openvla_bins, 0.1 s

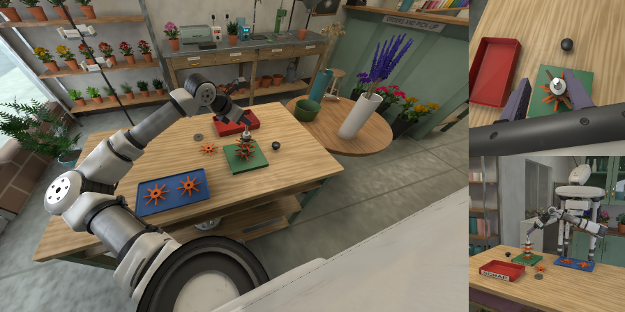R 34 -138 587, 54 14 83, 63 58 -51, 48. Base. Camera 561, 0 -66 -75

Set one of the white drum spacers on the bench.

130 128 127 128 128 128 111 128 128 128
